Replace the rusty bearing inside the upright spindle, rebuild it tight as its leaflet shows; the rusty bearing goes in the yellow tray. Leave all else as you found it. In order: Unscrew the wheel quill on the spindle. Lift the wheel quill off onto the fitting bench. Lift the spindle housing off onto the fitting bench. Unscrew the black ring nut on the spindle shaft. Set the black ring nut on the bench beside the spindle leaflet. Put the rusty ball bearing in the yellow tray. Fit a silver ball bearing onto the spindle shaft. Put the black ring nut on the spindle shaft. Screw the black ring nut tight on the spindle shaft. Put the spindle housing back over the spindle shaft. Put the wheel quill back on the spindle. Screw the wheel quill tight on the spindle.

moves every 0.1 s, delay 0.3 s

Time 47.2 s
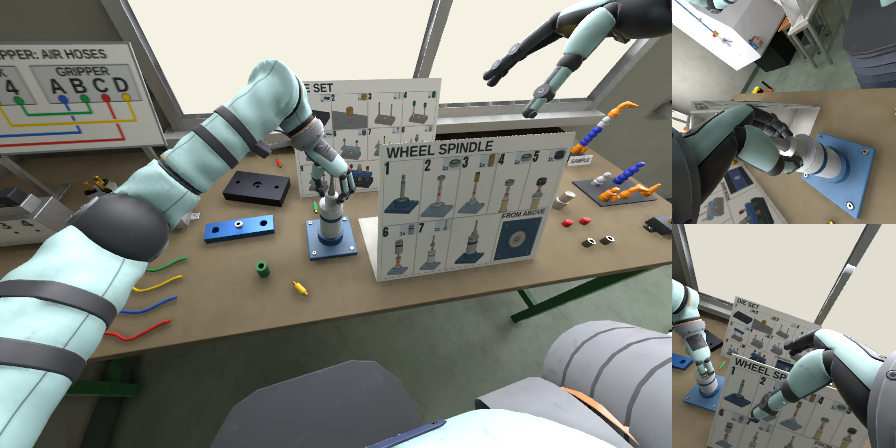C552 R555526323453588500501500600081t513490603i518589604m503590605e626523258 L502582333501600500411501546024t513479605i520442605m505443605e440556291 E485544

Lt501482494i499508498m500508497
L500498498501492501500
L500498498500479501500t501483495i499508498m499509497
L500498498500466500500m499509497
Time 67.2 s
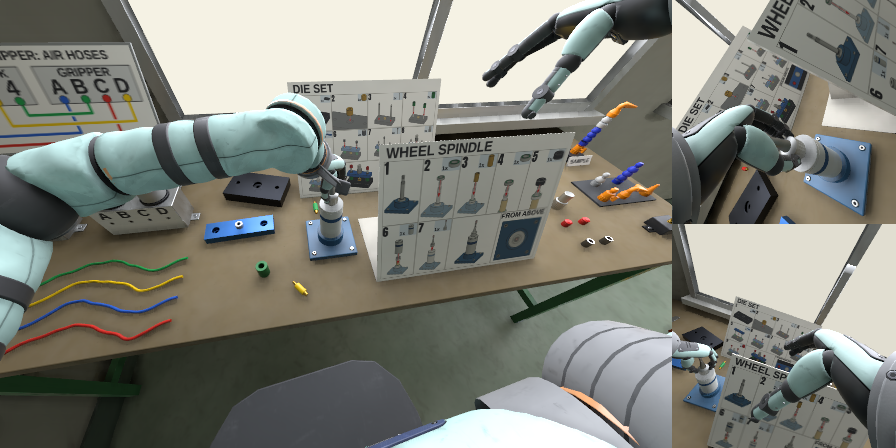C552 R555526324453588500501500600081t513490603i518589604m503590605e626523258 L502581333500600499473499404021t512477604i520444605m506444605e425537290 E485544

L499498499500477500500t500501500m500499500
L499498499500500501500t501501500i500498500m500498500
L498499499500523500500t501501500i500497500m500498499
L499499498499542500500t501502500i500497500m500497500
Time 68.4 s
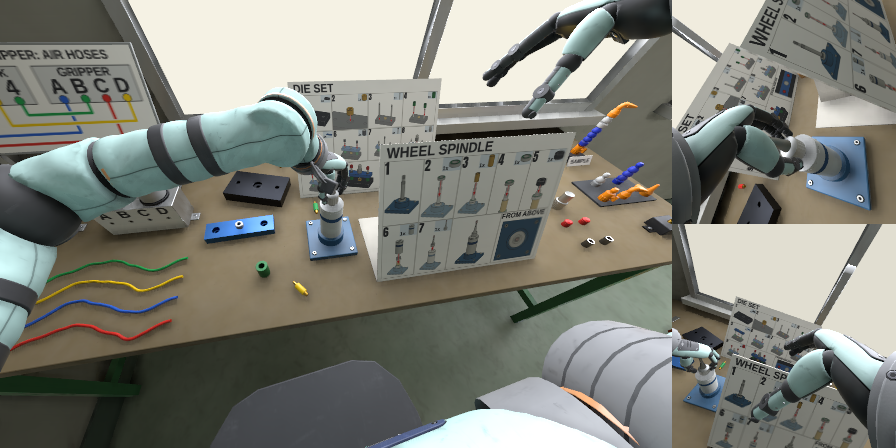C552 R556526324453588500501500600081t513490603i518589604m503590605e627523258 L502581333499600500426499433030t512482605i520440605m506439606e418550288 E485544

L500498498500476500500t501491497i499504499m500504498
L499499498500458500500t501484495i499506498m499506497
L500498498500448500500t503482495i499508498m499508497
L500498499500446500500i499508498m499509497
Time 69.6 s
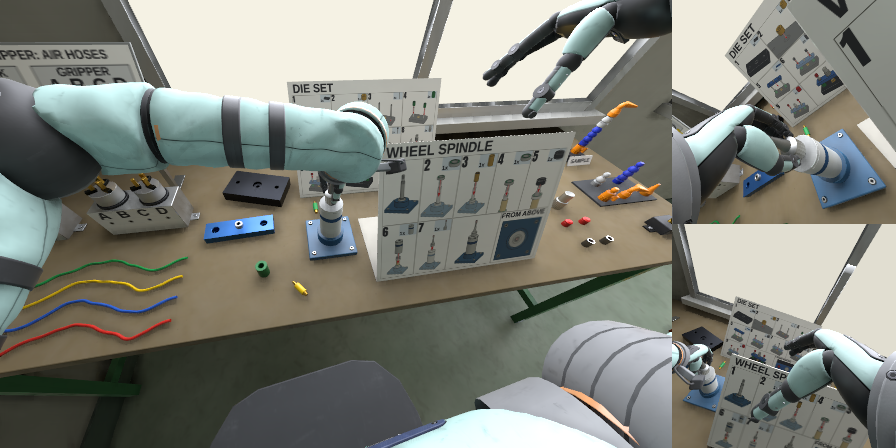C552 R555526324453588500501500600081t513490603i518589604m503590605e626523258 L502581333500600500540500409023t510478604i520443605m505443605e440525289 E485544

L498499499500553500500i500499500
L499499499500555500500
L500499499500555499500t500501500e476539495
L499498499500555499500t501502500i500499500
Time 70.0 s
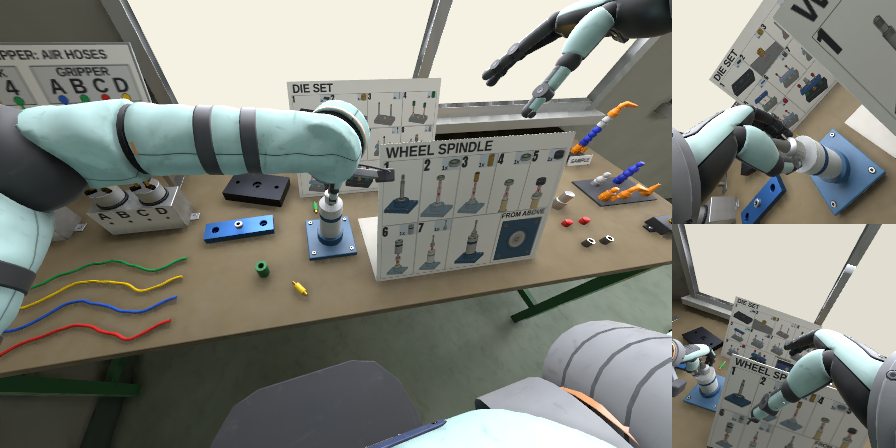C552 R555526324453588500501500600081t513490603i518589604m503590605e626523258 L502581333499600500489500401028t511480604i520440605m505441605e425537289 E485544

L499498499500555499500
L499498499500555499500
L500499499500555499500
L500499499499555499500
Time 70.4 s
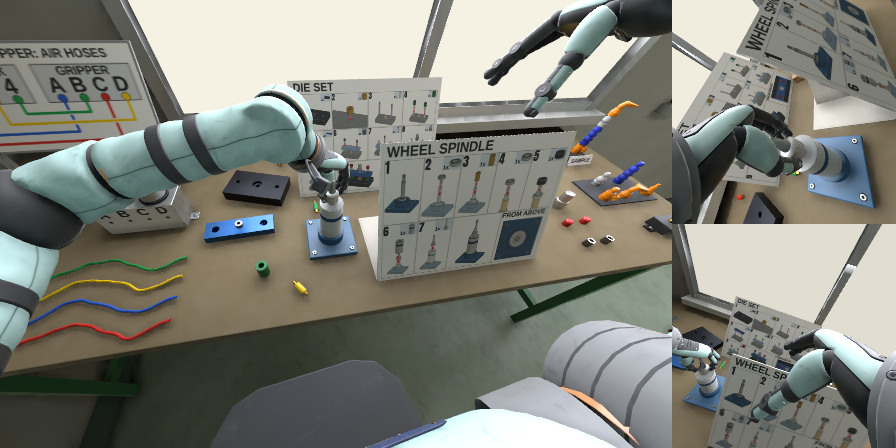C552 R556525323453588500501500600081t513490603i518589604m503590605e627523258 L502580333499600500419499441029t512481604i520440605m505440605e419550288 E485544

L500498499500550500500t500495500i500504500m501505500
L500498498500541500500
L500498498500527500500t500495500i500504500
L499498498501512500500t500498500i500504500m499500500
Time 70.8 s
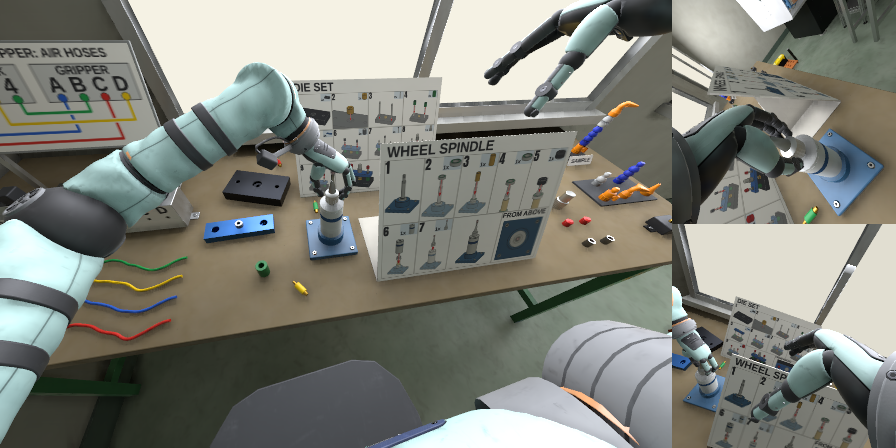C552 R556525323453588500501500600081t513490603i518589604m503590605e627523258 L502580333500600500402500520030t512482604i520439605m505440605e432553291 E485544

Lt500496499i500501500m500502499
Lt501489497i499504499m500505498
Lt501484495i499506498m500508497
L499499498500492501500t501487497i499505499m500507498
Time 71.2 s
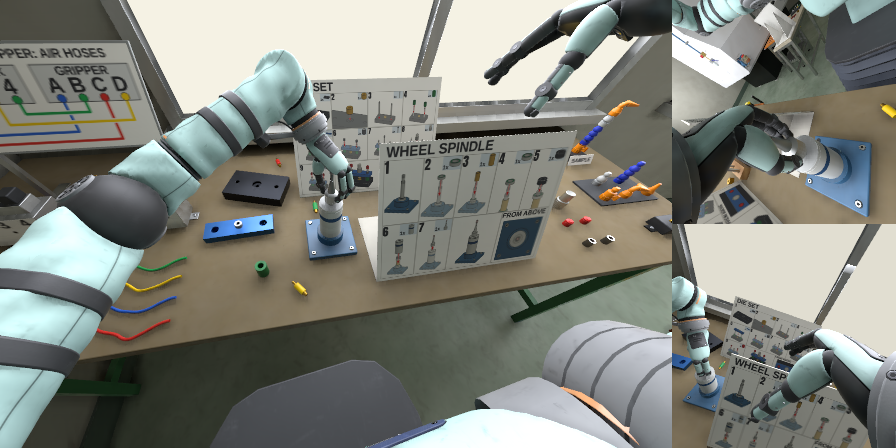C552 R555526323453588500501500600081t513490603i518589604m503590605e626523258 L502580333501600500414501551024t513479605i520443605m505443605e439551291 E485544

L499498498500479501500i499505499
L499497498500466500500t501489497m500506498
L499497498500454500500t501488497
L499497499500447499500t501486496i499506498m499507497
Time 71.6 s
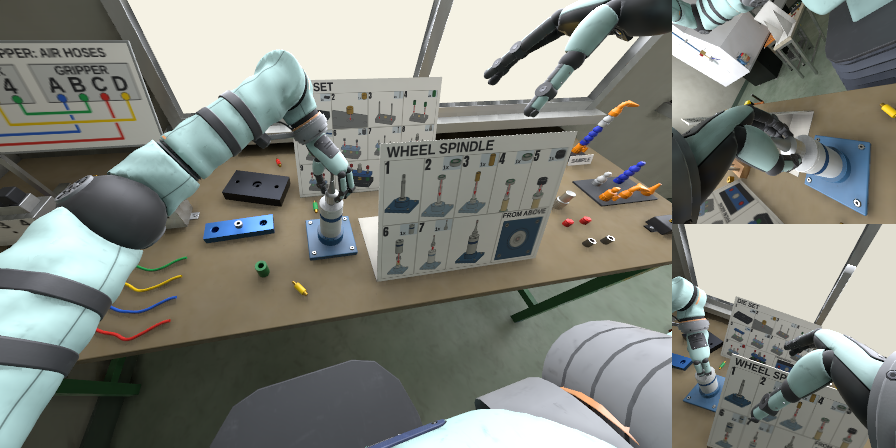C552 R555526323453588500501500600081t513490603i518589604m503590605e626523258 L502580333500600500410500543021t513477604i520444605m505444605e434552291 E485544

L499497499501446499500t501485495i499507498m499508497e471492492
L499497498501445499500t501484495
L500497498500445499500m500508497
L500497498500446499500
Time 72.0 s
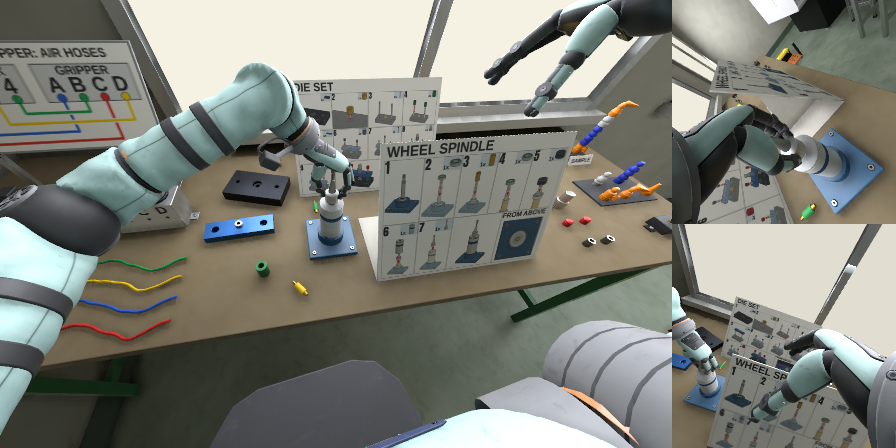C552 R556525323453588500501500600081t513490603i518589604m503590605e627523258 L502580333499600500404499474021t513477604i520443605m505444605e420551288 E485544

L500497499500446500500
L500496499500445500500
L500496499501444500500
L499496499501450501500
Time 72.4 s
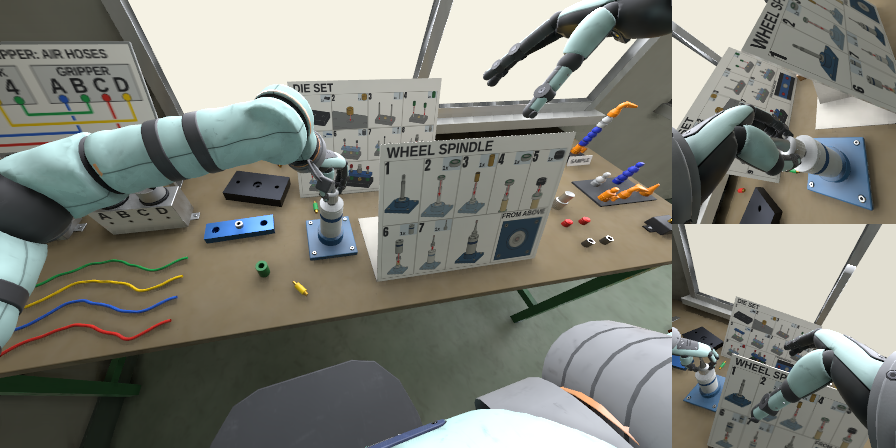C552 R556526324453588500501500600081t513490603i518589604m503590605e627523258 L502580333500600499454499411021t512477604i520444605m505444605e422538289 E485544

L499497499501459501500
L499497499500473501500
L499497499500488501500
hold
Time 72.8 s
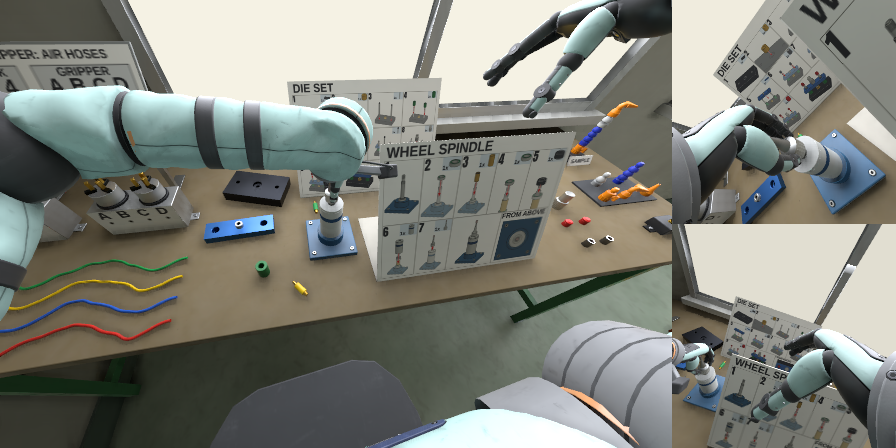C552 R555526324453588500501500600081t513490603i518589604m503590605e626523258 L502580333500600500529500404021t512477604i520444605m505444605e439524289 E485544

hold
hold
L499490499
L497483498500501500500
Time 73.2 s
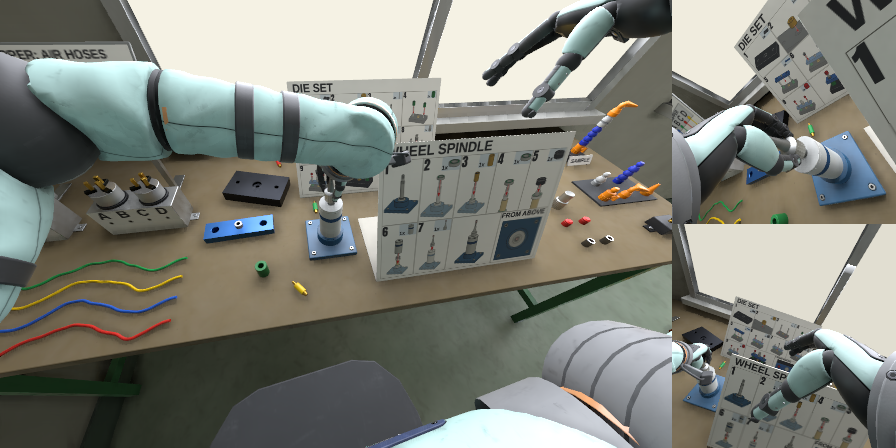C552 R555526324453588500501500600081t513490603i518589604m503590605e626523258 L502580333500600500546500411021t512477604i520444605m505444605e442521288 E485544

L491486495500503500500
L483494492500504500500t501490497i499504499m500505498e479501499
L473507489500506500500t501489497i499505499m500506498e467511500
L466521487499508500500t501487497m500507498e460517499
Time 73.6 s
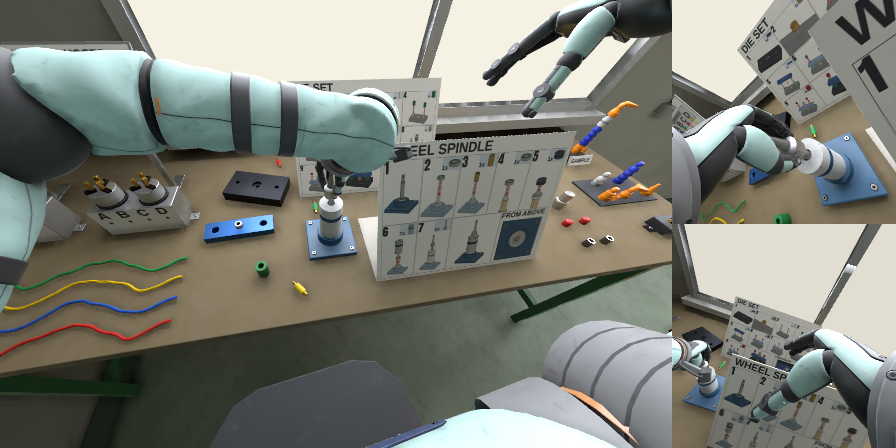C552 R555526324453588500501500600081t513490603i518589604m503590605e626523258 L501576333500600500544501410021t512477604i520444605m505444605e440519287 E485544

L465531486499509500500t502485495i499507498m500508497e460524498
L466538486500510500500t502484495e460530496
L469541487500510500500e463533494
L473543488500509501500
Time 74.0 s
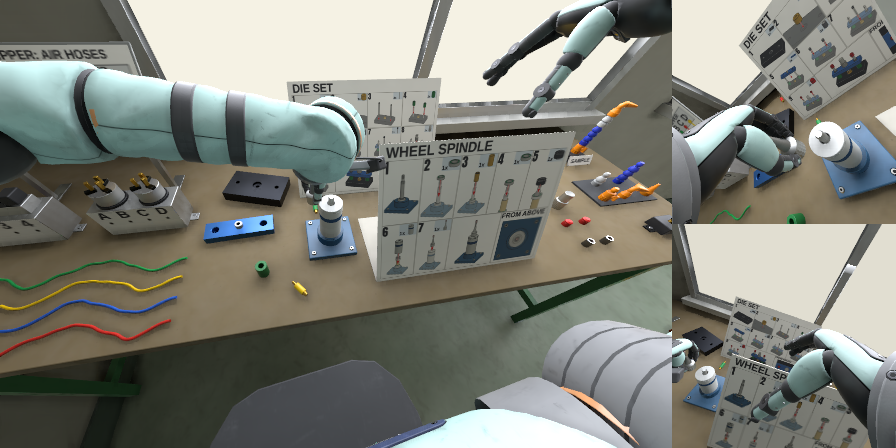C552 R555526324453588500501500600081t513490603i518589604m503590605e626523258 L489582329500600500535500406021t512477604i520444605m505444605e423526287 E485544

L478542490500509501500
L484538493499508500500
L491529495500506500500
L496519497500504500500
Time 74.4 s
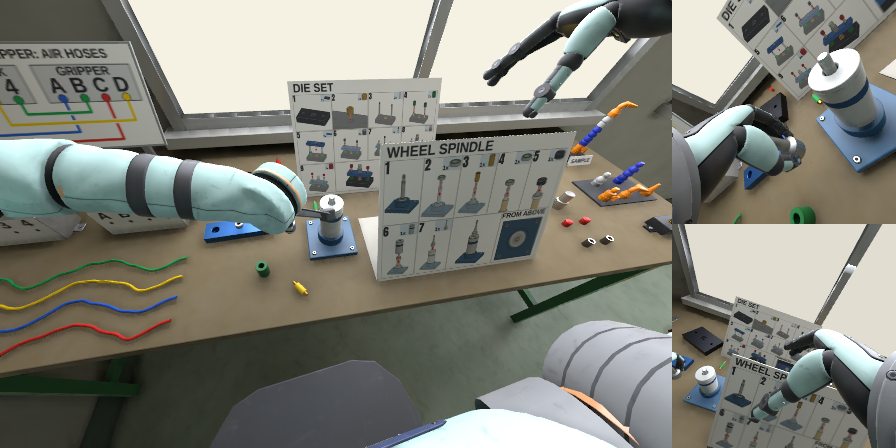C552 R556526323453588500501500600081t513490603i518589604m503590605e627523258 L476601324499600501521501402021t512477604i520444605m505444605e409540284 E485544

L498509498
hold
L500498499
hold
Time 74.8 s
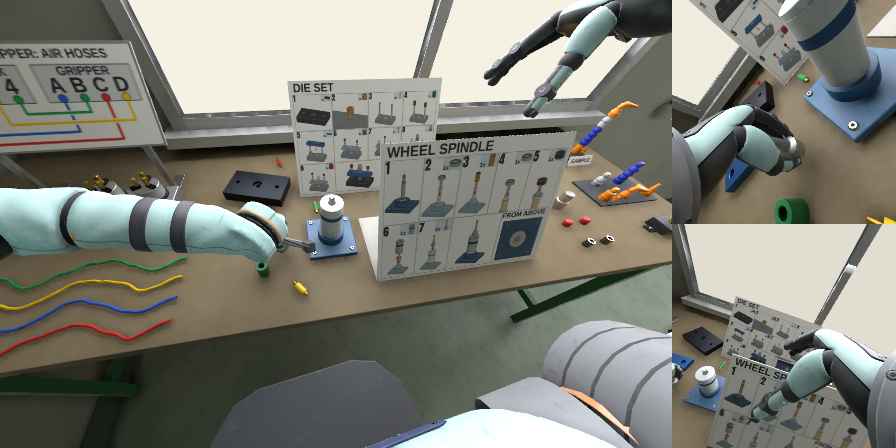C552 R556526323453588500501500600081t513490603i518589604m503590605e627523258 L473612323499600500512500401021t512477604i520444605m505444605e406548282 E485544

hold
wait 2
L499504499
L500509498501500499500
L500509498
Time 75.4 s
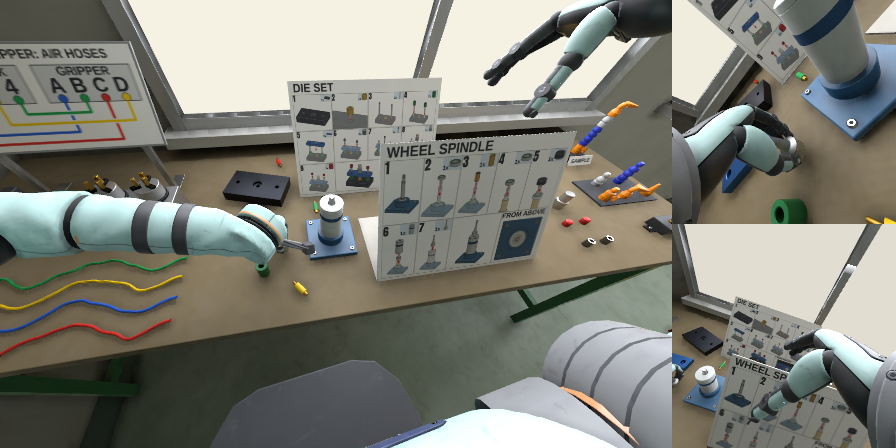C552 R556526323453588500501500600081t513490603i518589604m503590605e627523258 L473613323499600500512500401021t512477604i520444605m505444605e406548283 E485544

L499506499t500488497i499506499m500506498
Lt500496499i500502499m500502499
Lt500501500i500499500m500499500
Lt500501500i500499500m500499500
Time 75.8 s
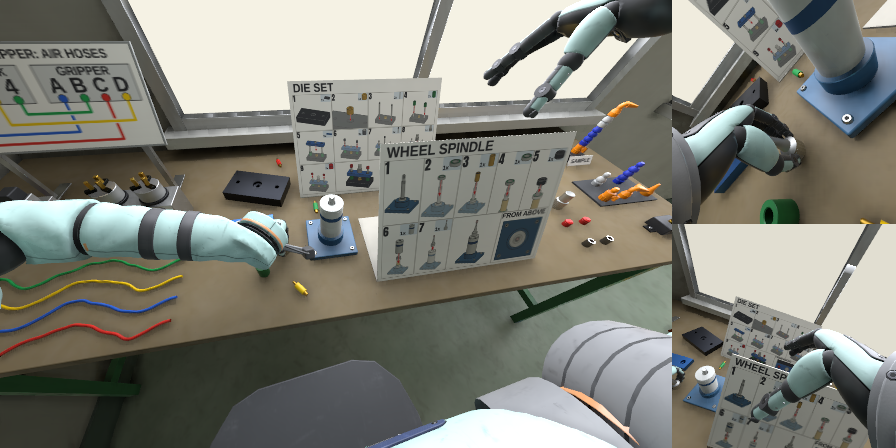C552 R556526323453588500501500600081t513490603i518589604m503590605e627523258 L473617323500600501512501401021t512477604i520444605m505444605e406551282 E485544

Lt500502500i500498500m500498500
Lt500502500i500497500m500498500
Lt500506500i500494500m500494500
hold
hold
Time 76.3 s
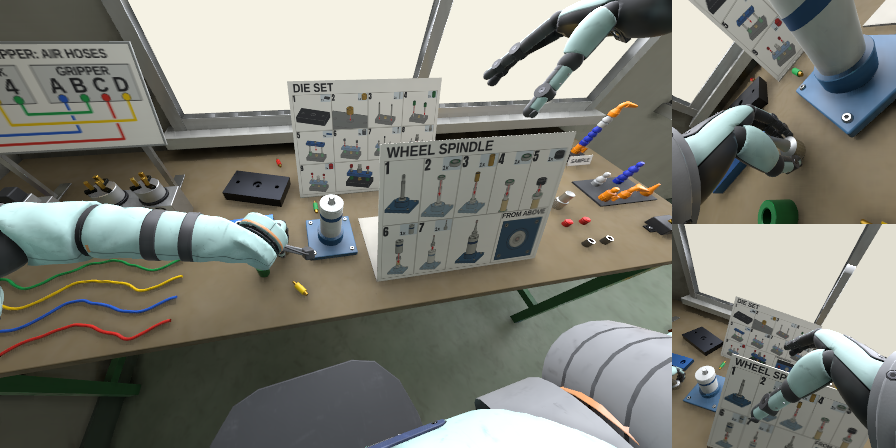C552 R556526324453588500501500600081t513490603i518589604m503590605e626523258 L473617323500600501512501401026t512480604i520441605m505442605e406551282 E485544

hold
hold
hold
hold
hold
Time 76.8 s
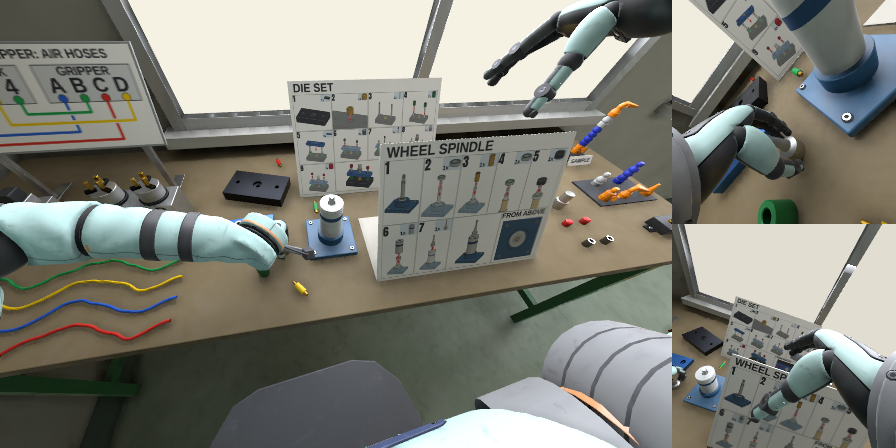C552 R556526324453588500501500600081t513490603i518589604m503590605e626523258 L473617323500600501512501401036t512485604i520436605m505436605e406551282 E485544

L499490499
L499481499
L500472498
L500464498
L500462499
L501464500t501503500i500497500m500497500
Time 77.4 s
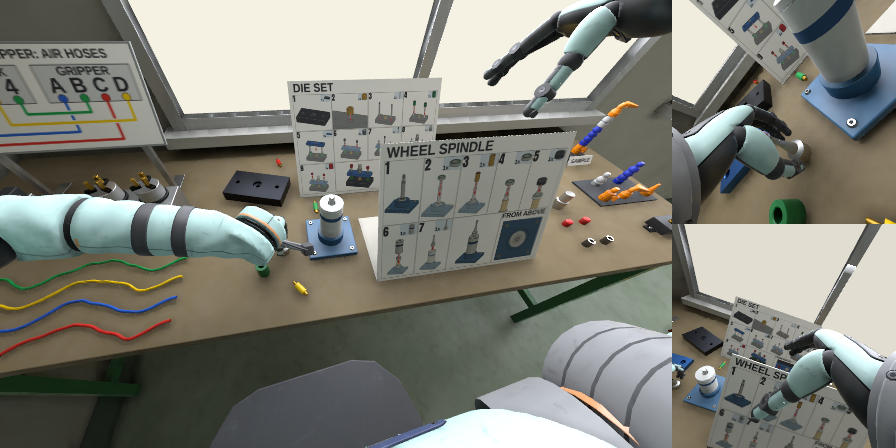C552 R556526323453588500501500600081t513490603i518589604m503590605e627523258 L473610323500600501512501401036t512485604i520436605m505436605e405546282 E485544

L506469502501498496500t501509500i500492500m500491500
L513473504502496492500t500514500i500486500m500486500
L523474508503494488500t500512500
L531474511503493485500
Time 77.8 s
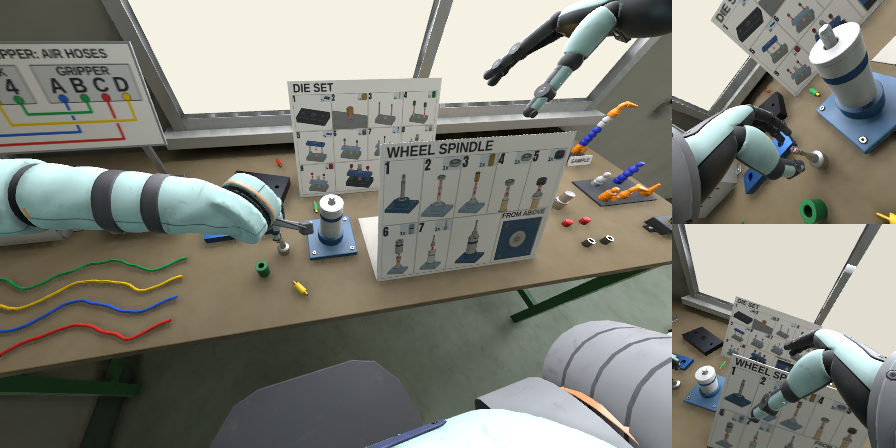C552 R556526324453588500501500600081t513490603i518589604m503590605e626523258 L474595323502600501514501401042t513487604i520433605m505433605e405537281 E485544

L535475513504493484500
L536477513504493484500
L533482511504493485500
L528489509504494488500
